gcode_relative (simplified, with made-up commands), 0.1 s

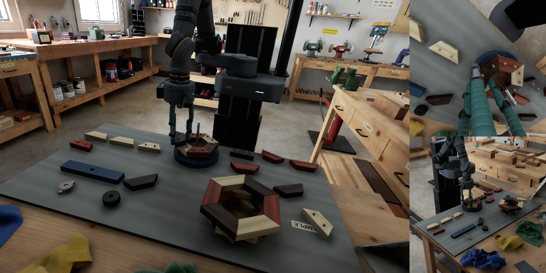R 437 -127 90, 0 0 -100, -99 10 0, 52. Base. Camera 1058 161 459, -85 -26 -47, -33 94 8

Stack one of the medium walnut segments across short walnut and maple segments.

G91 G1 X0.1 Y0.1 Z2.8 A0.0 B0.0 C0.0 S42.9
